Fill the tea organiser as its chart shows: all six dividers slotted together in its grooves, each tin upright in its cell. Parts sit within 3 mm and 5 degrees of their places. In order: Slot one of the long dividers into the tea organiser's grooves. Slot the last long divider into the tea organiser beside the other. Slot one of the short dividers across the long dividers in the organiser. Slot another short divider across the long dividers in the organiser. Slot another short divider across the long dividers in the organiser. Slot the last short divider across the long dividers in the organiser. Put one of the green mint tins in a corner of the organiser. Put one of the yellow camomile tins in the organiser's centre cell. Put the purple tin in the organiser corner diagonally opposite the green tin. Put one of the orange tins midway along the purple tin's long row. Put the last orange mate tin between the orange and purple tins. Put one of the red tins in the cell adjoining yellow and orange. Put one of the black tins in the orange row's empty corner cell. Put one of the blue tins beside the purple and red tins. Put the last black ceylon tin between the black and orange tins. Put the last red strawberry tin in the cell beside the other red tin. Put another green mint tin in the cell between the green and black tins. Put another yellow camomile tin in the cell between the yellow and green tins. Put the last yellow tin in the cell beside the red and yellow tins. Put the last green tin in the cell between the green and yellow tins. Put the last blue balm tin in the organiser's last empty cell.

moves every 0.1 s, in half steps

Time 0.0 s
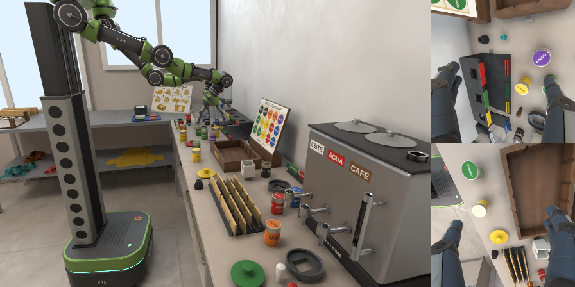C519 R495586589500600500600500509126t500425646i512574647m488574647e435500563 L505585658548588504412548492126t500575645i512426647m488426647e408532649

R493496496 L496498499
R493498496500500498500e502502498
R499508496501500494500e493514494
R508522494503502486500e484540490
R518538492507504477500 L498498498
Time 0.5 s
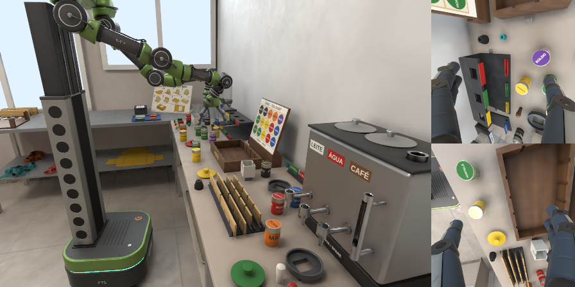C519 R497588588505600501600495508126t500425646i512574647m488574647e434503562 L505585658548588504412548492126t500575645i512426647m488426647e408533649

R525546489509504469500
R527548488510504465500
R524540487508504467500
R517530488507504471500
R509518490505504479500
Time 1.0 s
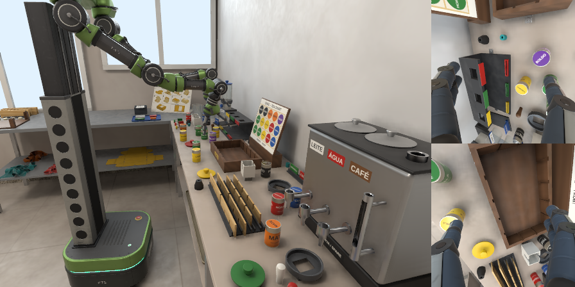C519 R503597586527596506596473504126t500425646i512574647m488574647e425520557 L505585658548588504412548492126t500575645i512426647m488426647e408532649

R504508493
hold
hold
hold
R496498499
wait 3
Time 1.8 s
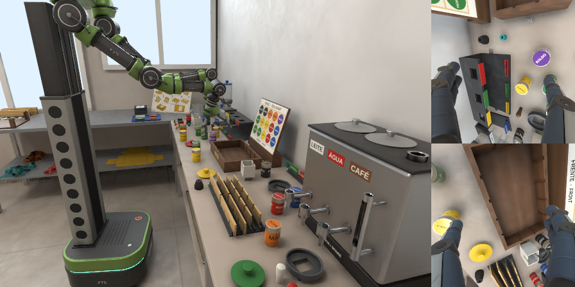C519 R504598586530595507595469503126t500425646i512574647m488574647e422524556 L505585658548588504412548492126t500575645i512426647m488426647e408532649

R492496498
hold
hold
hold
hold
R496504489504502484500t500508500i500492500m500492500 L500496490500506498500t500491500i500509500m500509500
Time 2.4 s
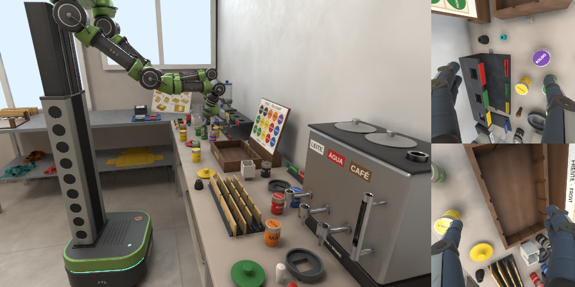C519 R503598586530595507595469503126t500425646i512574647m488574647e421525556 L505585658548588504412548492126t500575645i512426647m488426647e408532649

R497510479509504469500t500512500i500488500m500488500 L505494477501514496500t500488500i500512500m500512500
R487506466511506460500t500511500i500489500m500489500 L512492458501526494500t500489500i500511500m500511500
R480492463512506456500t500510499i500490499m500490499 L515488444501534494500t500489500i500511500m500511500
R466478459510508455500t500511500i500489500m500489500 L518488432502540492500t500489500i500511500m500511500
R456464459510508455500t500511500i500489500m500489500 L519488428502544492500t500489500i500511500m500511500
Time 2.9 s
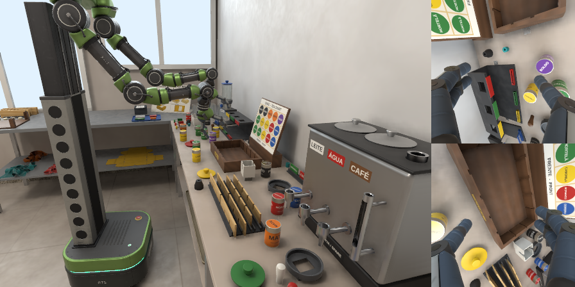C519 R501598580555583512584445496097t500442646i512556647m488556647e402543548 L508584649551586495414551509096t500557646i512444647m488444647e408532646

R444448456510508455500t500512500i500488500m500488500 L517490426502546492500t500489500i500511500m500511500
R437432455511506453500t500511500i500489500m500489500 L513490425504546493500t500489500i500511500m500511500
R426420454510506455500t500505500i500495500m500495500 L509490426504546493500t500489500i500511500m500511500
R422410455510506457500t500507500i500495500m500495500 L507490426504546493500t500489500i500511500m500511500
R420406457507506461500t500503500 L504490427503546495500t500489500i500512500m500512500
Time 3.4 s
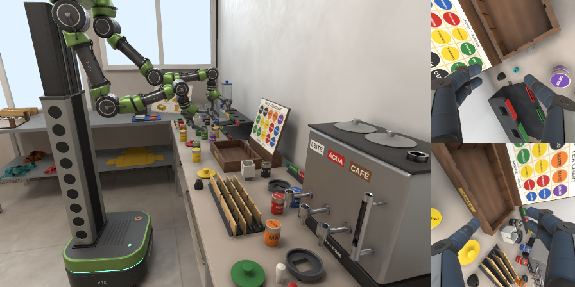C519 R488583570579559514561422487070t500456646i512543647m488543647e373555539 L512582632551584479426555539063t500540646i512461647m488461647e410530641

R419404459507506463500t500501500i500499500m500499500 L503490427503546495500t500488500i500512500m500512500
R417406458506506466500t500511498i500491499m500491499 L500490428505546495500t500487500i500512500m500512500
R413410457507506469500t500502500i500498500m500498500 L498490430505544495500t500487500i500513500m500513500
R406428452504508472500t500508499i500493499m500493499 L495492431505544495500t500487500i500513500m500513500
R398454446503510476500t500496500i500502500m500502500 L493492433505544495500t500496499i500503499m500503499
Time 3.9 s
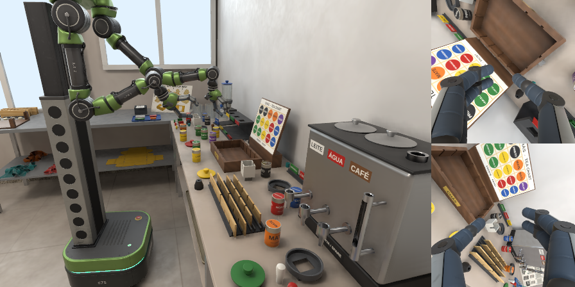C519 R470563561592537512539410481057t500463645i512537646m488537646e347557532 L512580616544583466445555563025t500521646i512479647m488479647e411528635

R393490440500512484500t500497500 L491492434505546495500t500487496i500510497m500510497
R393522440498512491500 L489492434507544495500t500496499i500503499m500503499
R396548443497512497500 L486492435507544495500t500489496i500509498m500509498
R401564447495512503500 L486492437507544495500t500502501i500500501m500500501
R403574449495512505500 L483494439507544495500t500497500i500502500m500502500
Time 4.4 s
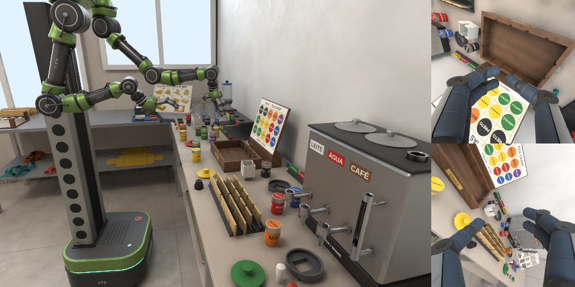C519 R448567548595532504532407479061t500461645i512539646m488539646e316549527 L510579601534584457472553580006t500511643i512487645m488487645e412527629

R404576455494510507500 L483494441509544496500t500491497i500507498m500507498
R401576459494510509500 L480494442509546498500t500503502i500499501m500499501
R398572460494508509500 L480494444509546498500
R394570463493508511500 L478494446509544498500
R391566467493508511500 L477494448511544496500t500504501
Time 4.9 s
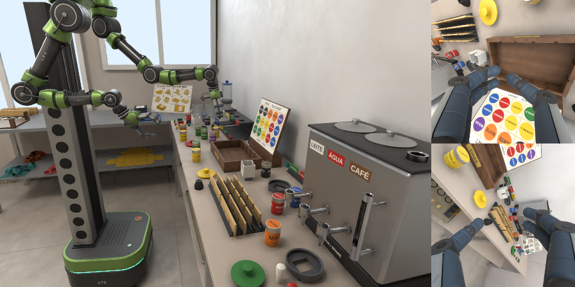C519 R426584538593537496536409481061t500460645i512539646m488539646e296537526 L506578588519586453502547588010t500514645i512487646m488487646e412525624

R392558469493508511500 L477494448511544496500
R401550473496506509500 L476494451511544496500
R419538477496504507500 L476494451511544496500
R442528487 L476496453513544497500
R465516492498502502500 L475496455513546497500
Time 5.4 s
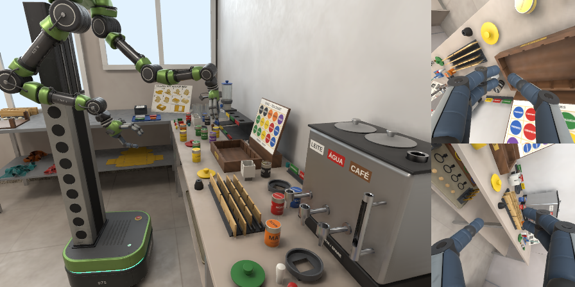C519 R407595532590543491541411482061t500460645i512539646m488539646e283525529 L501577577506590457532539586013t500516646i512486646m488486646e411524618

L475496457513546497500
L475494457513546497500
L474492459515544497500
L474492461515544497500
L474492463515544497500
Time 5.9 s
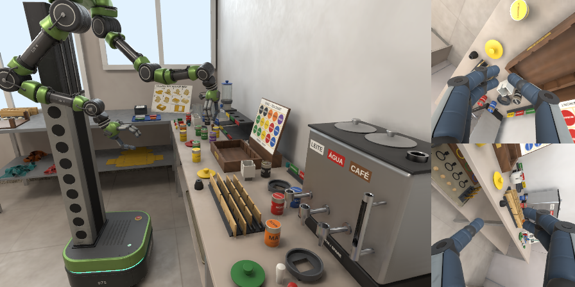C519 R405596531590543490541411482061t500460645i512539646m488539646e282524529 L495576568495594467561529574013t500516646i512486646m488486646e410522612

L475494466515542497500
L478494470515540497500
L483494478511532496500
L488494483509524496500
hold
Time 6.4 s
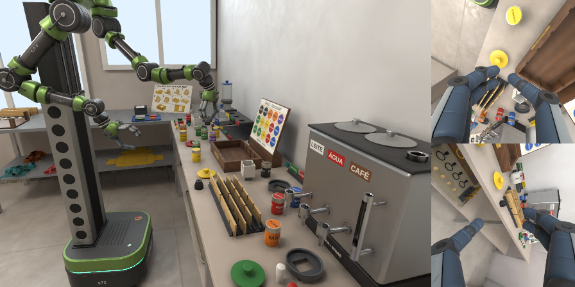C519 R405596531590543490541411482061t500460645i512539646m488539646e282524529 L491576562489597479580521557013t500516646i512486646m488486646e408521607

hold
hold
hold
hold
R499498504 L495498503
R501500504
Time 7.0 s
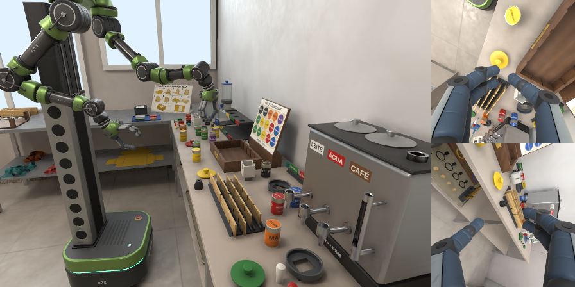C519 R405596532590543490541411482061t500460645i512539646m488539646e282524528 L491575561489597480581520555013t500516646i512486646m488486646e408521606

L495496503
hold
hold
R497498503
hold
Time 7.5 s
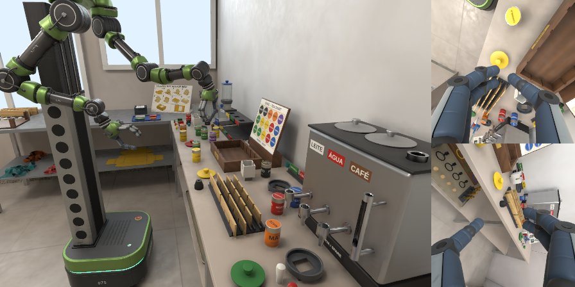C519 R405596532590543490541411482061t500460645i512539646m488539646e283524526 L491575561489597480581520555013t500516646i512486646m488486646e408522607

B502499498
B509496492
B520492484
B530488476
B539484470
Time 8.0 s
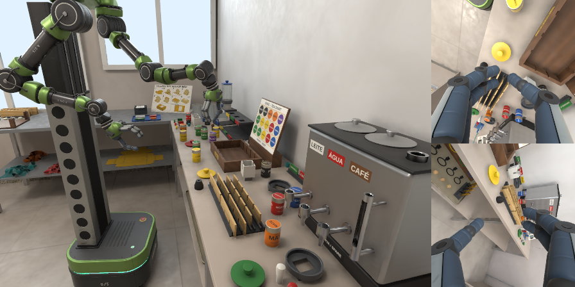C519 R411595525589543485540410480061t500460645i512539646m488539646e288524525 L498574550489597480584520550013t500516646i512486646m488486646e416522601

L509508498 B546480464
B551477459
B554476455
B555475454
B554476455
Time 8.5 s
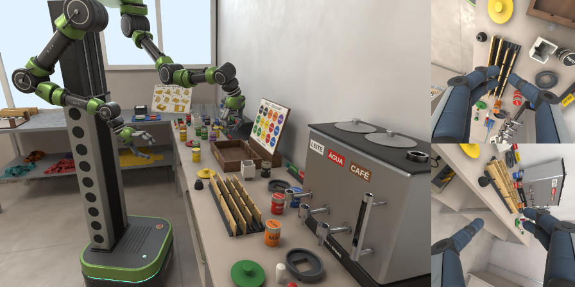C519 R430596501585543471536411474061t500460645i512539646m488539646e307524521 L520575511485597483591520536013t500516646i512486646m488486646e446522576

B552477457
B549479460
R496498502500500500500 B543481465
B535485471
B526489478
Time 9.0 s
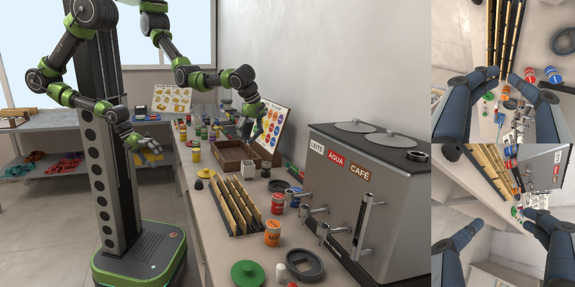C519 R442596478581544460533411469061t500460645i512539646m488539646e323524516 L532576477483597485595520524013t500516646i512486646m488486646e468522550

R495496507 B517493486
hold
hold
hold
hold
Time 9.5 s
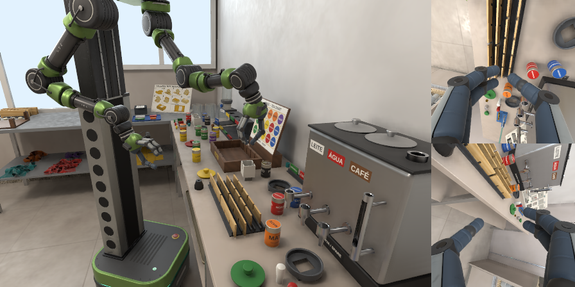C519 R442595477580543458532411469061t500460645i512539646m488539646e326524515 L532575474483597485595520522013t500516646i512486646m488486646e471522545

hold
hold
hold
hold
hold
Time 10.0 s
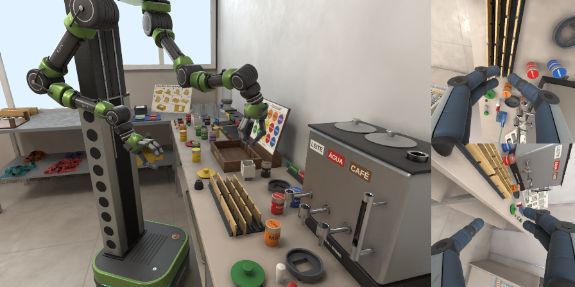C519 R443596476580543458532411469061t500460645i512539646m488539646e326524515 L533575473483597485595520522013t500516646i512486646m488486646e472522545

hold
hold
hold
hold
R498502502 L498502502
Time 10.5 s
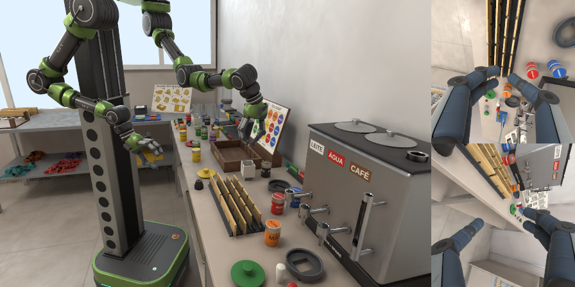C519 R443596476580543458532411469061t500460645i512539646m488539646e326524515 L533575473483597485595520522013t500516646i512486646m488486646e472522545

R498510502e500510500 L498508502e500512500
R498522502e500524500 L497522505e500524500
R498536502e500538500 L499536504e500538500
R498548502e502548500 L498548502e500546500
R498560502e502554500 L500560502e500550500
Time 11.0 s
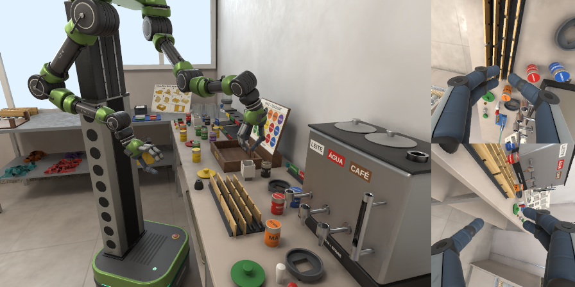C519 R443603476580543458532411469061t500460645i512539646m488539646e326530515 L533583473483597485595520522013t500516646i512486646m488486646e472527545

R500558502e502554500 L498558502e500552500
R498554502e502552500 L498552502e500552500
R498550502e500552500 L498548502e500552500
R498550502e500552500 L498548502e500552500
R498550502e500552500 L498550502e500552500
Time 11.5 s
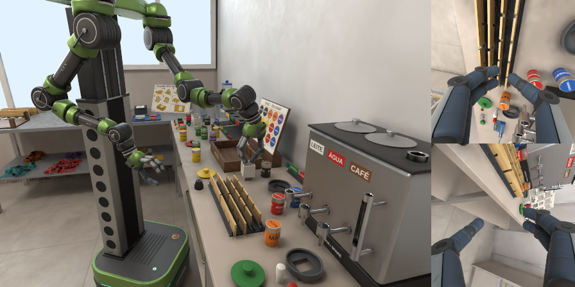C519 R443615476580543458532411469061t500460645i512539646m488539646e327541515 L533595473483597485595520522013t500516646i512486646m488486646e472538545

R498550502e500552500 L498552502e500552500
R498552502e500552500 L498552502e500552500
R498552502e500552500 L498550502e500552500
R498550502e500552500 L498548502e500552500
R500548502e500552500 L498548502e500552500
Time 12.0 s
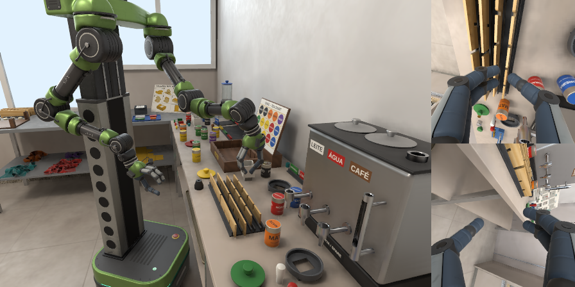C519 R442627476580543458532411469061t500460645i512539646m488539646e327553515 L533606473483597485595520522013t500516646i512486646m488486646e472550545

R500548502e500552500 L498548502e500552500
R500550502e500552500 L498550502e500550500
R498550502e500550500 L498548502e500550500
R498548502e500550500 L500548502e500550500
R498542502e498548500 L500542502e502550500
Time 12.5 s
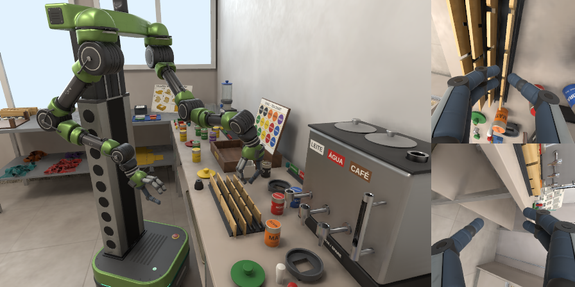C519 R443638476580543458532411469061t500460645i512539646m488539646e327564515 L533617473483597485595520522013t500516646i512486646m488486646e472561545

R498530502e496542501 L498530502e502544500
R498516502 L498516502
hold
hold
hold
L492500499
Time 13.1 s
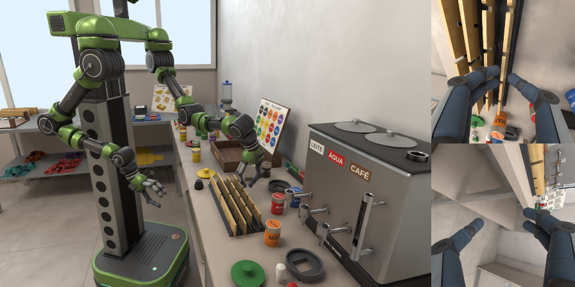C519 R442641476580543458532411469061t500460645i512539646m488539646e326569515 L533620473483597485595520522013t500516646i512486646m488486646e472567545

L485500494500502500500
L485498494
hold
hold
hold
L503514504
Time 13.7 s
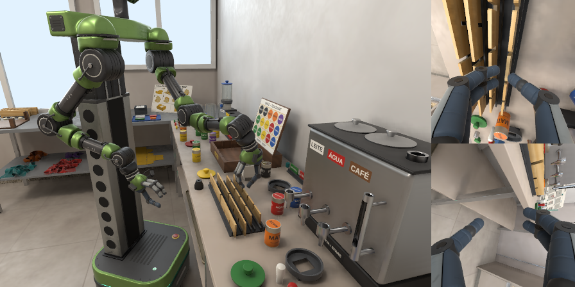C519 R442641476580543458532411469061t500460645i512539646m488539646e326569515 L531620472483597485596520522013t500516646i512486646m488486646e471567545

L502528502498500502500
L502536502
L500534502
L500530502
L500524502
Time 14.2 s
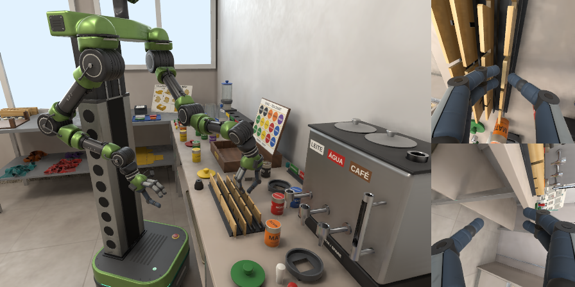C519 R443641476580543458532411469061t500460645i512539646m488539646e326569515 L531627472481597485595522521013t500516646i512486646m488486646e472566545

L498514502
hold
L498500502
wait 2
Lt500494500i500505500m500505500
hold
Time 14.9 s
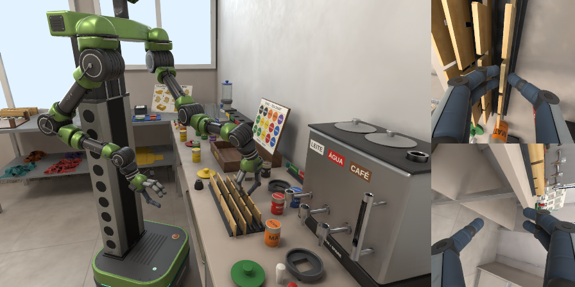C519 R442641476580543458532411469061t500460645i512539646m488539646e326569515 L531629472482597485595521521011t500515646i512487647m488487647e472566545

Lt500494500i500505500m500505500
Lt500494500i500505500m500505500
Lt500495498i500503499m500504499
Lt500486493i500511495m500511495
Lt500477486i500518490m500518490
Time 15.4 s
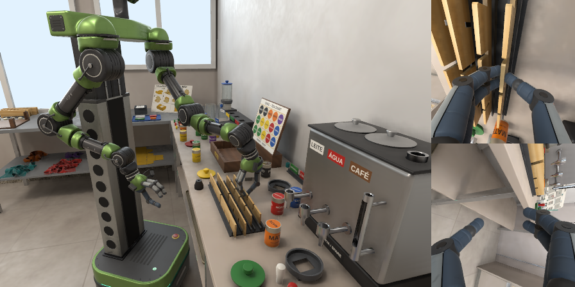C519 R442641476580543458532411469061t500460645i512539646m488539646e326569515 L531629472482597485595521521002t500509646i512491647m488491647e472566545

Lt500475484i500520489m500520489
L498488502i500520490m500520490
L498474502t500476486
L498456502
L498442502
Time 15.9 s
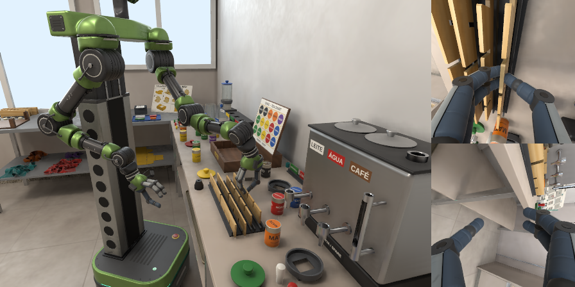C519 R443641476580543458532411469061t500460645i512539646m488539646e326569515 L531626472482597485595521521000t500508644i512491646m488491646e471567545

L499426508
L499408518
L500402544
L501414577500498498500
L501438607
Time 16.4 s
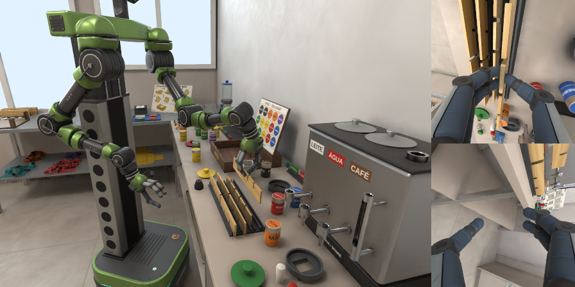C519 R442641476580543458532411469061t500460645i512539646m488539646e326569515 L532608478482597484595521522000t500508644i512491646m488491646e471570548

L500462627
L501480635
L502492639
L502496639500500498500
L502500639
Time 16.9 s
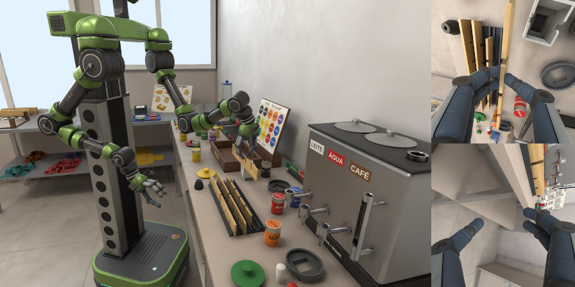C519 R443641476580543458532411469061t500460645i512539646m488539646e326569515 L532603506483597484595520522000t500508644i512491646m488491646e468583564

L502500639
L501500637
L499498637502502498500
L499498637
L501498637t500477487m500521489
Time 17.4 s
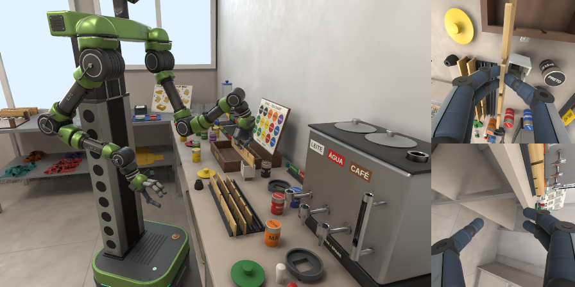C519 R443641476580543458532411469061t500460645i512539646m488539646e326569515 L533603536485598484596518522000t500508644i512491646m488491646e463591580

L501500637
L501500635500500498500
L501498635
L501500635
L501502637
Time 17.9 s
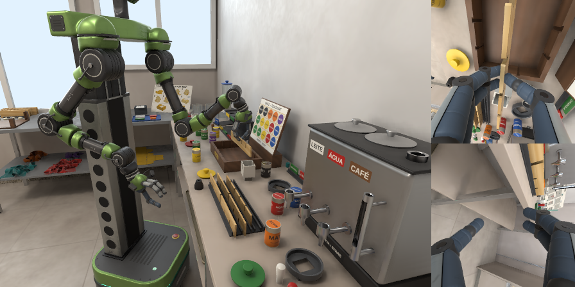C519 R443641476580543458532411469061t500460645i512539646m488539646e326569515 L533603566486598483596518522000t500508644i512491646m488491646e458596592

L500514629502498498500
L500532615
L500544587
L499550553
L497540525
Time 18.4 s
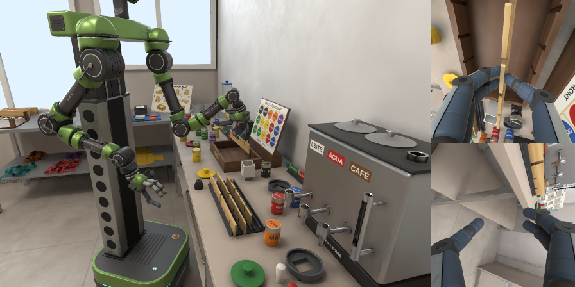C519 R443641477580543458532411469061t500460645i512539646m488539646e326569515 L534609588487598483596517522000t500508644i512491646m488491646e452598600

L497524508
hold
Li500521489
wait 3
L500498498
L499498496
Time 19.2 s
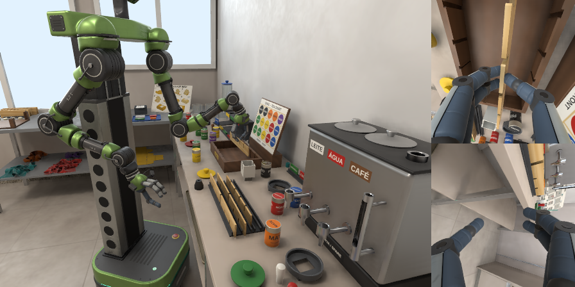C519 R443641476580543458532411469061t500460645i512539646m488539646e326569515 L534613589487598484596516522000t500508644i512491646m488491646e450599600

hold
hold
hold
L500500500
L504502499498502500500
L508504499498504500500
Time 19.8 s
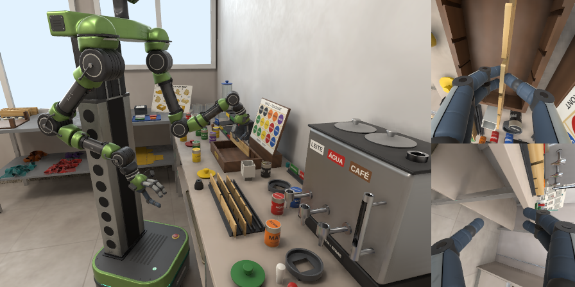C519 R442641476580543458532411469061t500460645i512539646m488539646e326569515 L534613589487598483596517522000t500508644i512491646m488491646e450599600

L508504501
L506506501498502500500t500478488
L502506500
L500508500
L498506500
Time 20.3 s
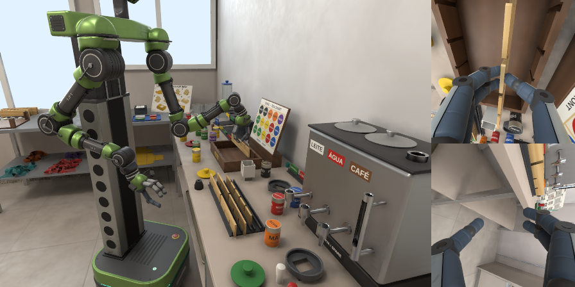C519 R443641476580543458532411469061t500460645i512539646m488539646e326569515 L536615589486597482596517520000t500508645i512491646m488491646e451599601

L498506502
L499504504
L499506504502500500500
L498506502
L498506500
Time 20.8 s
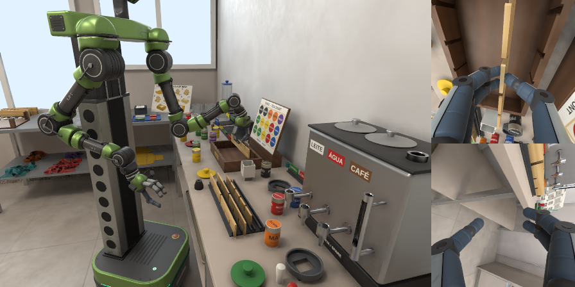C519 R443641476580543458532411469061t500460645i512539646m488539646e326569515 L535616589486598483596517521000t500508645i512491646m488491646e450599601

L498506500502500502500
L498506498
L500508498
L499510496502500500500
L499512496
